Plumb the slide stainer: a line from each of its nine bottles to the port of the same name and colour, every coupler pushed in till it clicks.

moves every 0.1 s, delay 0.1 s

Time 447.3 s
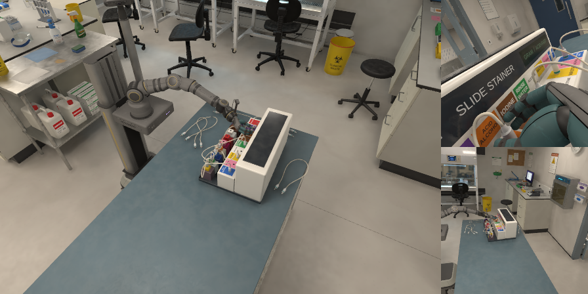C546 R536740511592532478477500403021t513522605i520556606m506556605e430712583

hold
Rt500506500i500494500m500495500
Ri500493500
Rt499506500i500493500m500495500
Rt499505500i500492499m500495500
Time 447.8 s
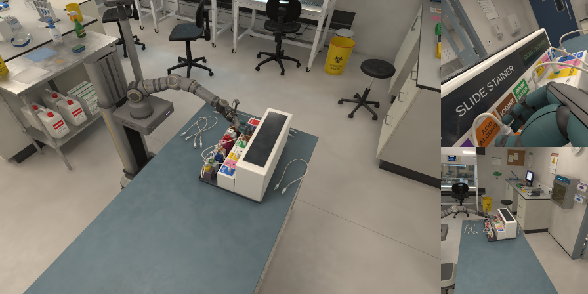C546 R536740511592532478477500403012t513527605i520551606m506552605e430712583

Rt500501500i500493500m500499500
Rt500504499i500496499m500497499
Rt501517494i498492496m499491496
Rt503528488i497487493m499486493
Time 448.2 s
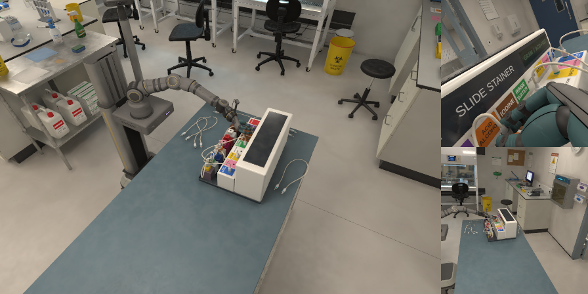C546 R536740511592532478477500403008t513527605i520546607m506551606e430712583

Rt504532485i496486492m499483492
Ri496488494
Rm499484492
R500500500500500499500i494491495
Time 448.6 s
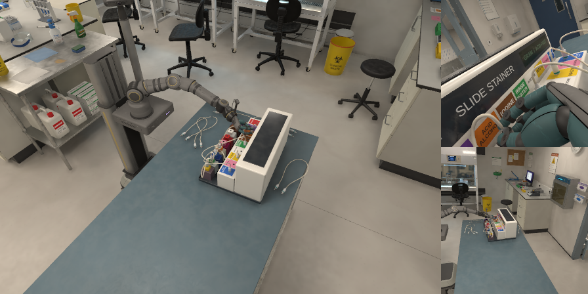C546 R536740511592532478477500403003t513529605i522541604m502549605e430712583

hold
R500500500i496489495
R500502499
R500505499
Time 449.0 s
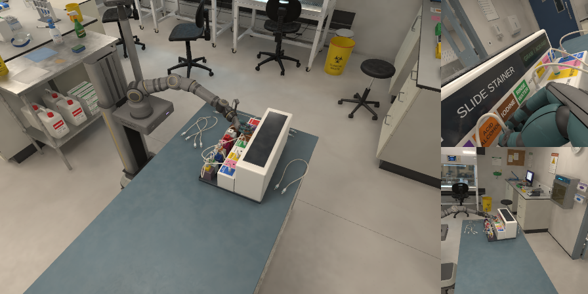C546 R536740511593531478477500403004t511530605i515543605m502550605e430712583

R500507499i500487493
R500509499
R500512499
R500514499
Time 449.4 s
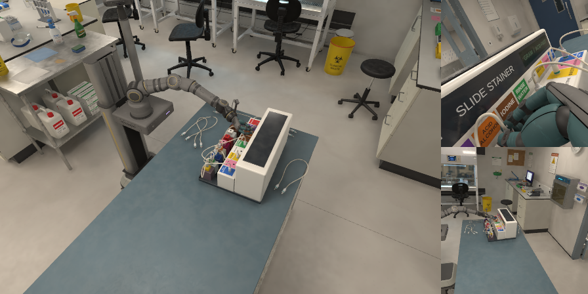C546 R536740511593530478477499403004t512530605i518543604m503550605e431712583

R500516499
R501518499
R500519499
hold
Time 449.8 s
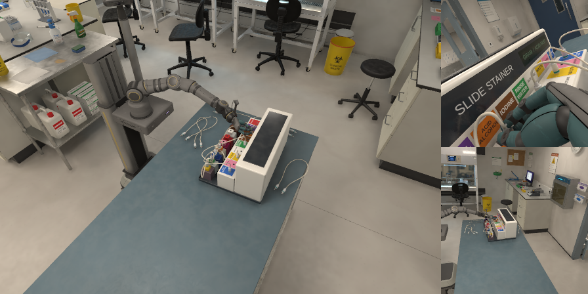C546 R536741511593529477477499403004t514531605i518544605m503550605e431713584

hold
hold
R500508499i498486494
R500500499t501523489i499491496m501487494
R500498499t500505497i501504500m502499498
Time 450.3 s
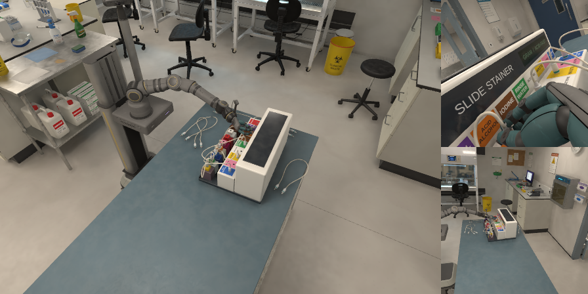C546 R536741512593529477477499403004t514531605i518544605m503550606e431714584

Rt500489499i502515500m501509499
R499498499t499486500i501517500m501511500
R498497499t499484500i501516500m501510500
R495496501t499492500i500507500m501505500
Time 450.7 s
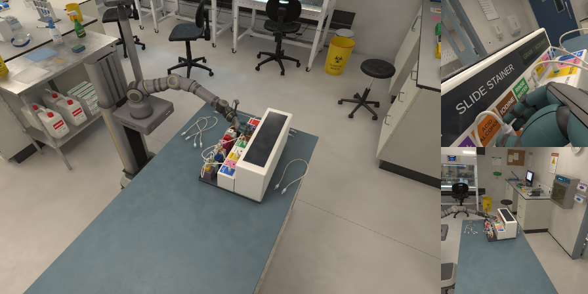C546 R536741512592531478477500403020t513524604i520556605m504558605e430712584

R490495502t500498500i500501500m501501500
R480492504
R471489506
R469488506
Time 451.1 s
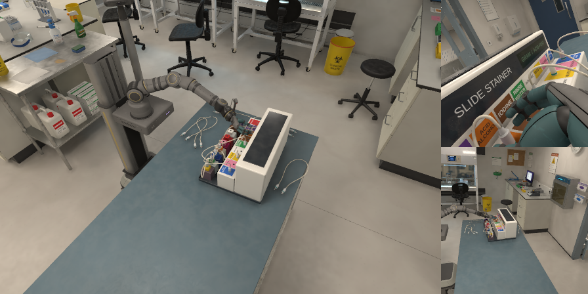C546 R534740512593531478477500403033t512516604i520562605m506562605e430709587

R473490505
R483494503
hold
hold
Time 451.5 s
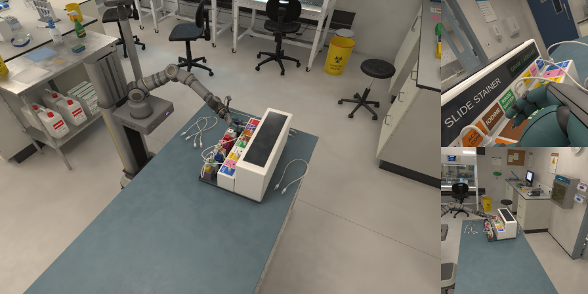C546 R525736514593531478477500403033t513517604i520562605m506562605e427705597

R499499499
hold
hold
R493498502500500501500t500496500i500504500m500504500
R485495506
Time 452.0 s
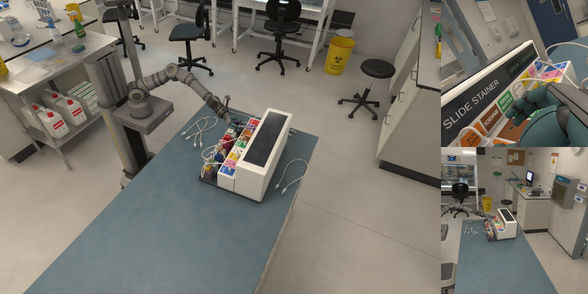C546 R524736514592531478477500403033t513517604i520562605m506562605e427705598

R472490513501500503500i500503500
R460487519501500504500
R449483523502501505500
R444482526501501506500
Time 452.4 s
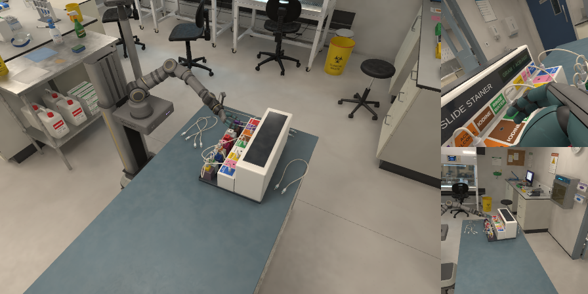C546 R516733519591534478477500403040t512513604i520565605m506566605e424702605

R443481526502501506500
R445483525502500507500
R450484522502500508500e446449503
R455486519502500510500e440443484
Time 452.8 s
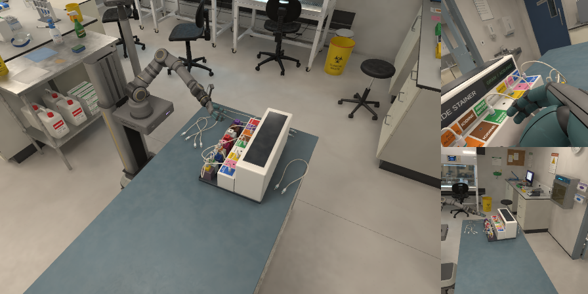C546 R498727527589540478476500403040t512513604i520565605m506566605e411692617

R459486518503500511500e436442466
R462486517503500512500
R465487516503500512500
R468489514503500511500
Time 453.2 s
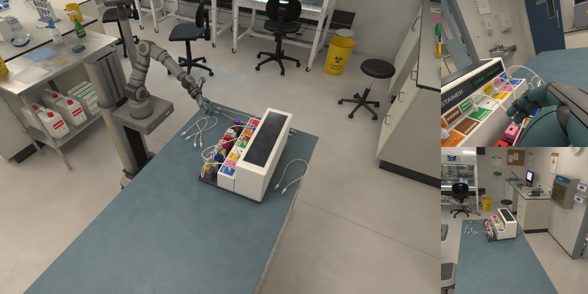C546 R486723533585549479476500403040t512513604i520566605m506566605e392674611

R472492513503500511500
R475493512502499511500
R484492515498496511500
R495489517493491511500
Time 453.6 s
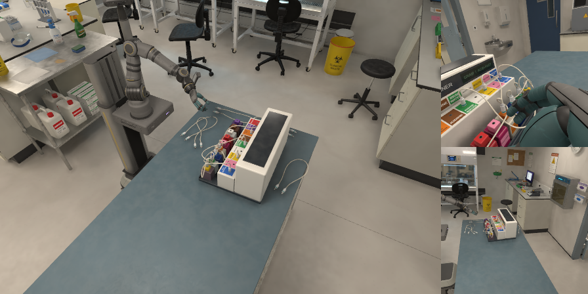C546 R475720538578560481477499403040t512513604i520566605m506566605e376667601

R513486522487484511500
R528485525482478511500
R540484530479473510500
R545483533477470509500e510498484
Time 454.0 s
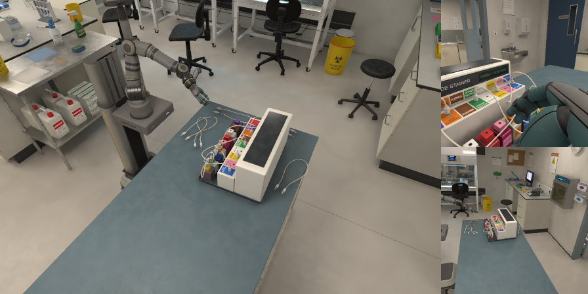C546 R479716545573567485495483401040t512513604i520566605m506566605e373667603

R547481538476468508500
R546479541477467506500
R544475545477467504500
R541473548478466503500
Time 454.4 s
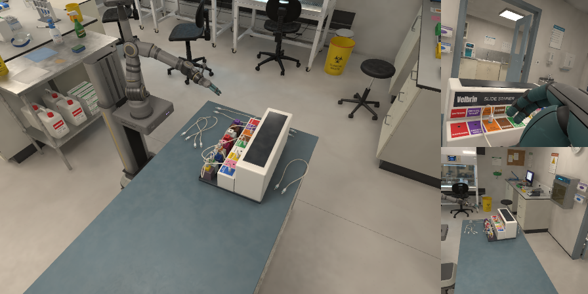C546 R493710558570571492530460413040t512513604i520566605m506566605e377666597

R536472550478466502500
R532472551479466502500
R526472549479467502500
R520471546480468503500
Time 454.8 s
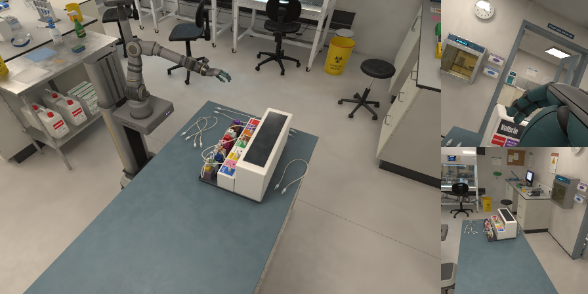C546 R504702572570571500556445438040t512513604i520566605m506566605e380667599

R513472541481469504500
R507473536482471505500
R500476529482472508500
R494480522481473511500
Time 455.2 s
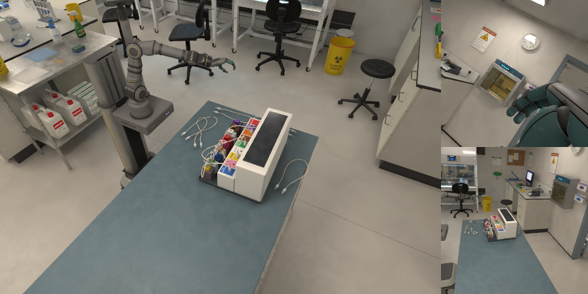C546 R509694586566575507574438474040t512513604i520566605m506566605e381667594

R487487511482475517500e504500495
R481494498483478521500
R473501482486484527500
R466507470489489530500
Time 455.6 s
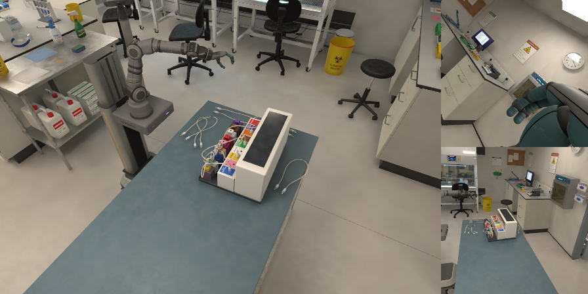C546 R505689591548587506587451512040t512513604i520566605m506566605e382667592

R461510460492495533500
R458511457496500533500
R463510461498503528500
R470508469500503521500
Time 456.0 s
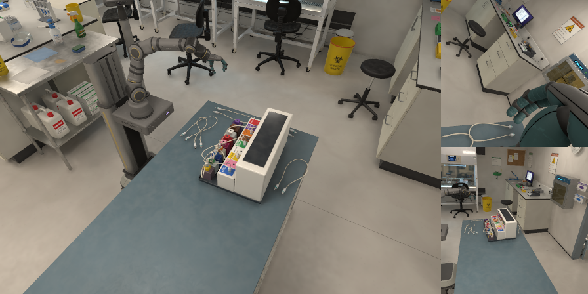C546 R492693579515599500597485520040t512513604i520566605m506566605e386668592

R482505481500502513500
R491502490
hold
hold
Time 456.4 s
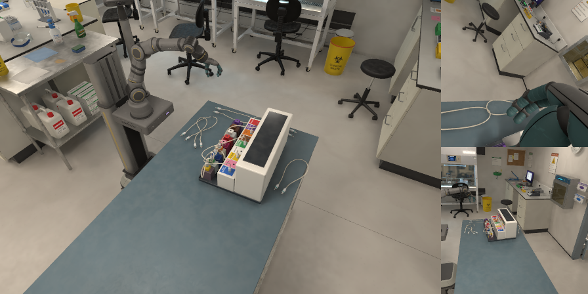C546 R486694573501600500598499518040t512513604i520566605m506566605e389669591

hold
hold
hold
R501500499
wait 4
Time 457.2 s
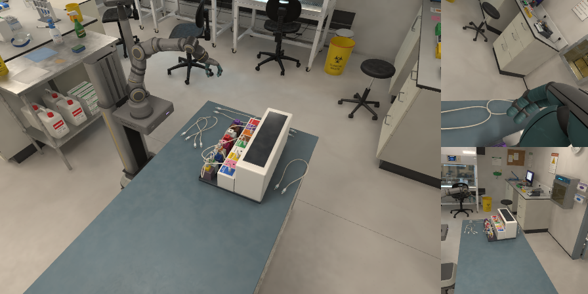C546 R486695573500600500598500518040t512513604i520566605m506566605e389669591

B500497500
B500488500
B500474500
B501459500
B501447499
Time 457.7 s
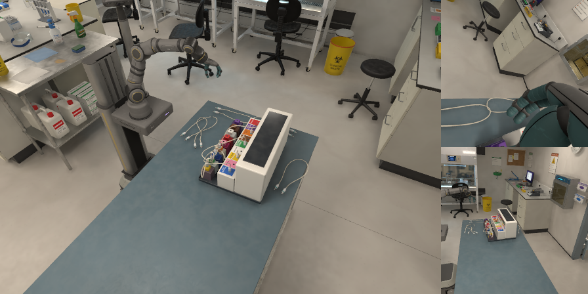C546 R485695572500600499598500518040t512513604i520566605m506566605e387669587

B501439499
B501433499
B501431500
B501432500
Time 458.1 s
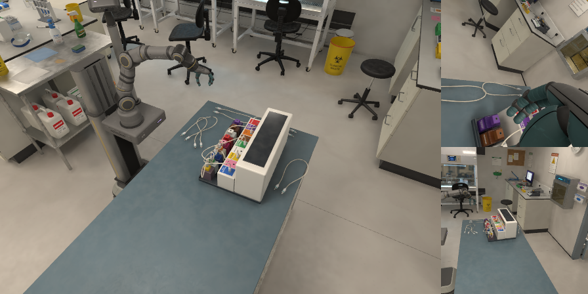C546 R473695549500600500598500518040t512513604i520566605m506566605e377669567

B501438500
B501446499
B501457499
B500469500
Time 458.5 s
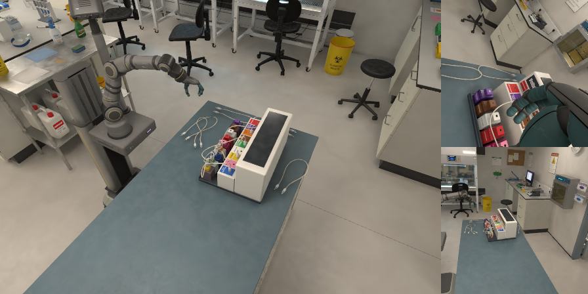C546 R462694529500600500598500518040t512513604i520566605m506566605e365669545

B500484500
hold
hold
hold
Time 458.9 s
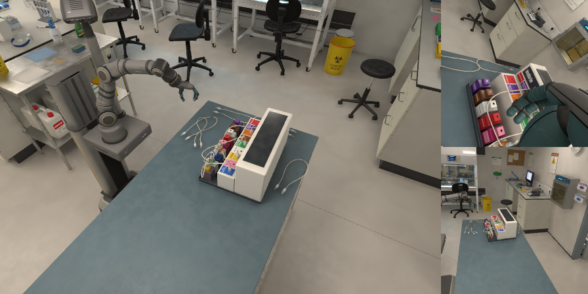C546 R457694519501600500598499518040t512513604i520566605m506566605e361669538

hold
R499510498
R500522498500501500500
R500545497500502500500
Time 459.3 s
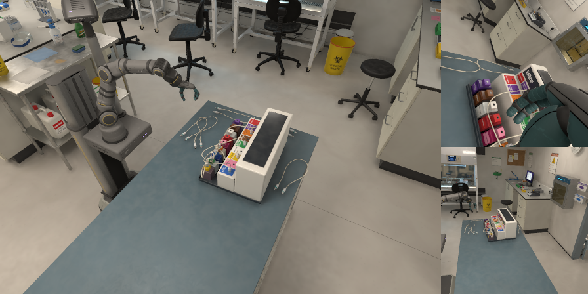C546 R457695520500600500598500518040t512513604i520566605m506566605e361669538

R500563496500504500500
R500580496500505500500
R500588496500505500500
R499592496500505500500
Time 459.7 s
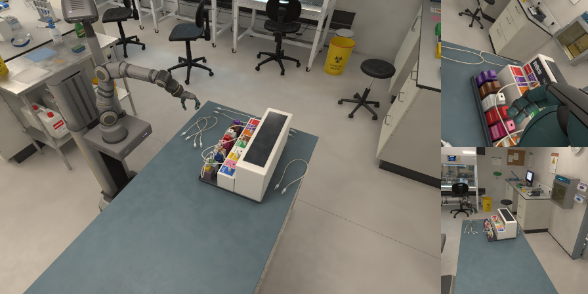C546 R457709519500600500599500515040t512513604i520566605m506566605e358668537

R499593495500505500500
R499591495500505500500e527511508
R499585494500505500500
R499569495500504500500
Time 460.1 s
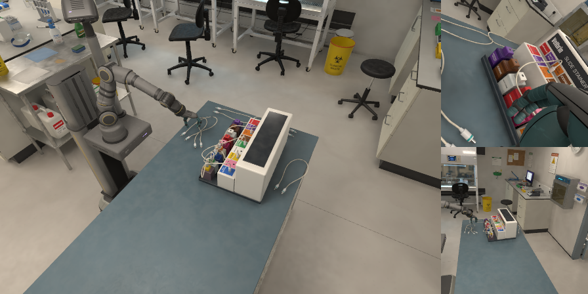C546 R457742518500600500600500509040t512513604i520566605m506566605e362669539

R499551496500503500500
R499529497
R499514499
hold
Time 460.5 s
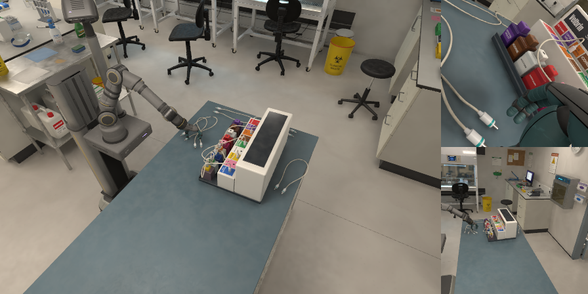C546 R457760517500600500600500506040t512513604i520566605m506566605e370673539

hold
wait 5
R501499500
hold
hold
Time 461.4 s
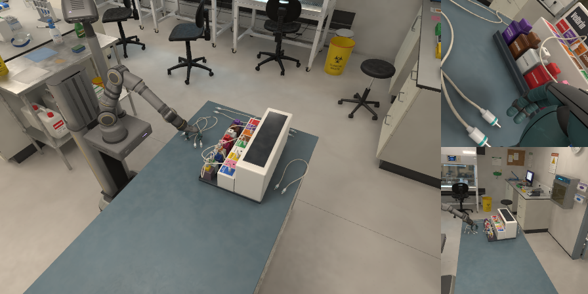C546 R457762517500600500600500505040t512513604i520566605m506566605e370673539

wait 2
R500504500t500506500i500495500m500495500
R500509502500499500500i500490500m500489500
R500517505500497500500i500495500m500495500
R500523507500496500500t500504500i500495500m500495500
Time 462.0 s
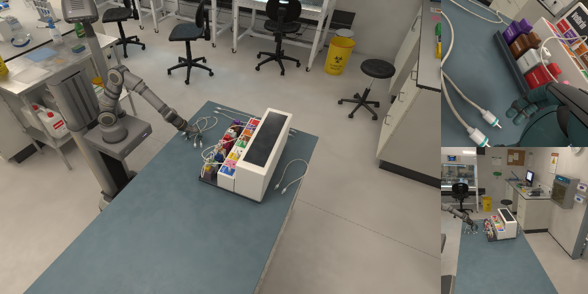C546 R457763517500600500600500505032t513517604i520561605m506561605e371673539

R500525506500496500500t500503500i500497500m500497500
R500525504500497500500t500503500
R500522502t500501500i500499500m500499500
R500520500t501506499i499497499m500497499
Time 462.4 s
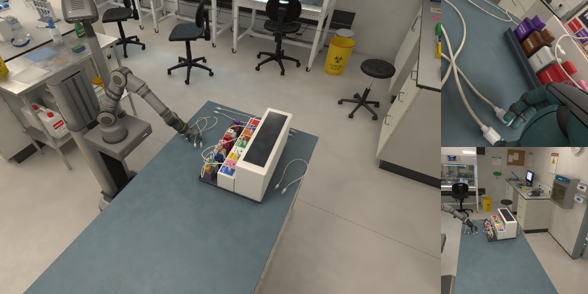C546 R457769519500600500600500509023t513520604i520556605m506556605e374675538

R500516500t500501500i500499500m500499500
R500512499t500506499i500497499m500497499
R500507499t500499501i500501501m500501501
hold
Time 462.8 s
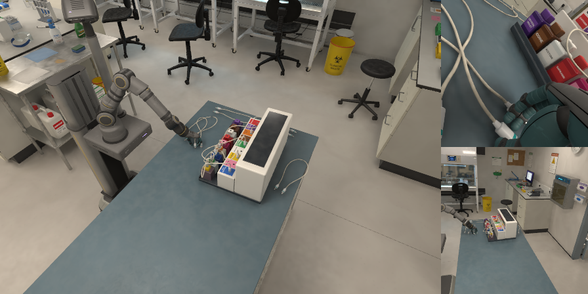C546 R458776520500600500599500510017t513524604i520554605m506554605e377677536

hold
Ri500501500m500501500
hold
Rm500501500
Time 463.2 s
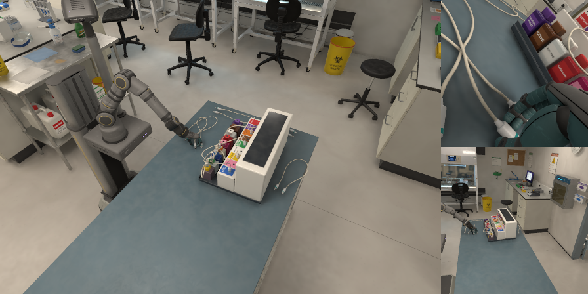C546 R458777520500600500599500510018t513524605i520555606m506555605e378678536

R499501500t500502500i500497500m500497500
R500502500t500505500i500495500m500495500
Ri500495500m500495500
Rt500505500i500494500m500495500
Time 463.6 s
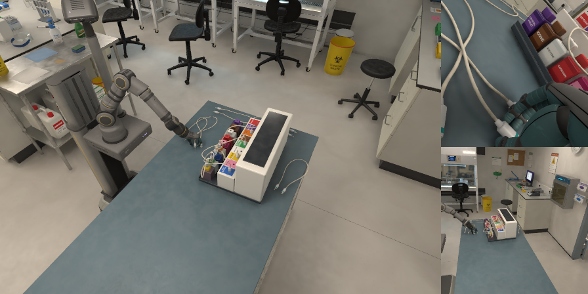C546 R457777520500600500599500510015t513525605i520553606m506553605e378678536

R501503500t500506500i500494500m500495500
Rt500502500i500499500m500494500
Rt501509497i499497498m499497498
Rt501515495i499494498m499496497
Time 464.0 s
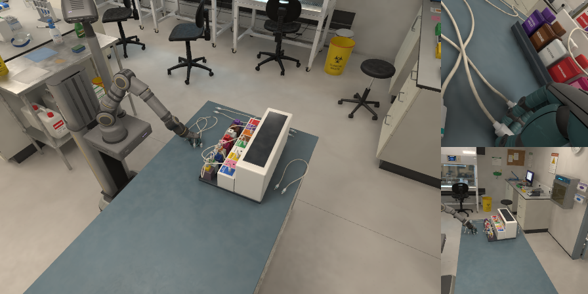C546 R458777520500600500599500510011t513525606i520549606m506548606e378678536

R500503500t502520493i499492497m499494496
hold
Ri498492497m500492497
R501500500t502519494
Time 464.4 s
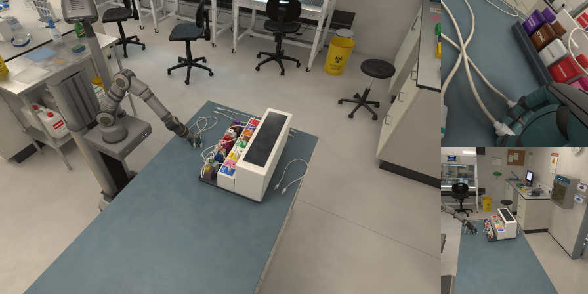C546 R457777520500600500599500510009t512527605i520548605m505548605e378678536

R501495500
R501486500
R500474499
R501464501e484489510
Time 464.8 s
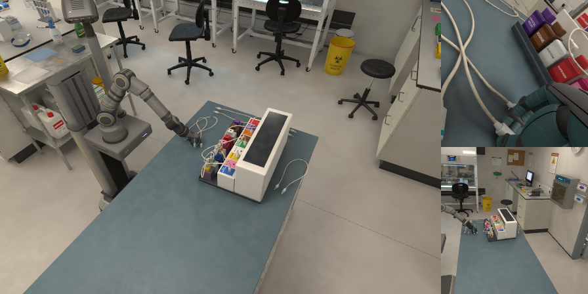C546 R458776520500600500599500510008t512527605i520548606m506548606e377677536

R504460504500501498500
R511462513501504496500
R520466522502507492500
R527470532504511488500
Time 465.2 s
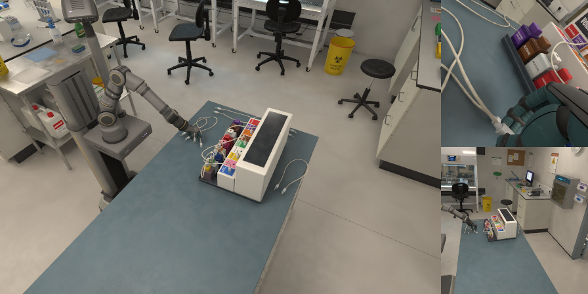C546 R459764521502600500600498509008t512527605i520548606m506548606e372674539

R533471539506514484500
R532472540507516482500
R528473536507516483500
R523473531508516485500e495497489
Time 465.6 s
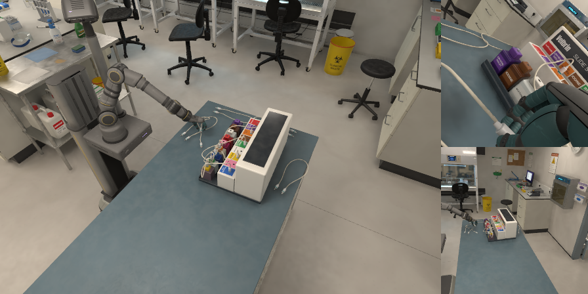C546 R469755533517598504598483495008t512528605i520548606m506548606e369673542

R520469527510517485500e495497485
R518465524512520483500t503518493m499491495e495497487
R516458520514524482500
R512456516516527481500
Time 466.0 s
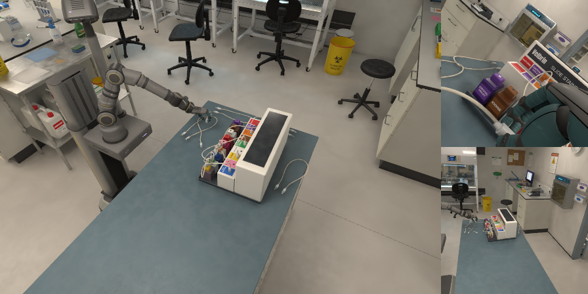C546 R476746542534594508591469474008t512527605i520548606m506548606e368672539

R507455507517530482500
R501458498518531484500
R494462488518533487500
R489467480519534490500
